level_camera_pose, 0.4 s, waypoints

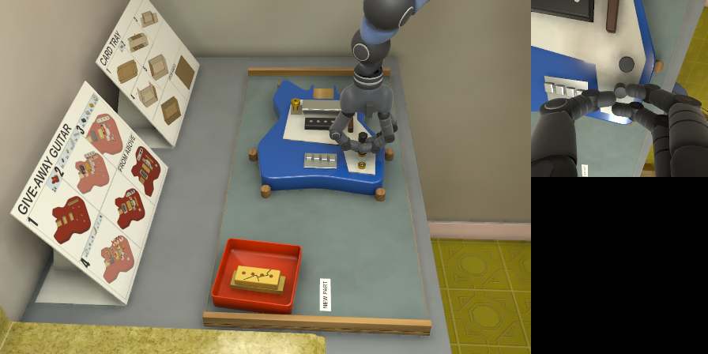R 184 831 1009, 1 100 0, 100 -1 -1, 2, tips 0 -17 160, 15 17 162, -15 -1 156. Base. Camera 911, -3 67 74, 100 5 0
R546708502501600500600499499002t500500500i500500500m500500500 B500500500

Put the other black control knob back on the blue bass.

R547701502501600500600499499016t500492500i500508500m500513501
